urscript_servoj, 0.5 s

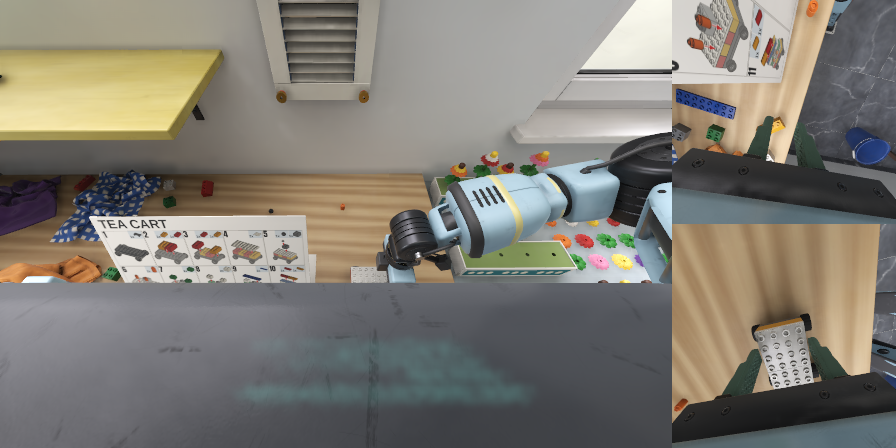R joints 99 33 -120 123 -112 65 5, 317 -135 69, 0 0 -100, -100 0 0, 66. L joints 89 112 -104 127 -104 64 -72, 199 518 125, 0 0 -100, -100 0 0, 30. Torso joints 492. Base. Head 0 57. Camera 118 0 622, 55 0 -84, 0 -100 0
servoj([1.7293, 0.5771, -2.0938, 2.1396, -1.9572, 1.1406, 0.0902]) # right
rq_move(103) # right
servoj([1.5538, 1.9580, -1.8227, 2.2215, -1.8085, 1.1253, -1.2625]) # left
rq_move(185) # left
set_torso([0.492])
set_base([0.000, 0.000, 0.0000])
set_head([0.0008, 0.9943])

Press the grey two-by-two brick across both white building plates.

servoj([1.7566, 0.6042, -2.0839, 2.1558, -1.9267, 1.1494, 0.0635]) # right
servoj([1.5629, 1.9652, -1.7887, 2.2132, -1.7767, 1.1585, -1.2000]) # left
rq_move(186) # left
set_head([0.0021, 0.9922])
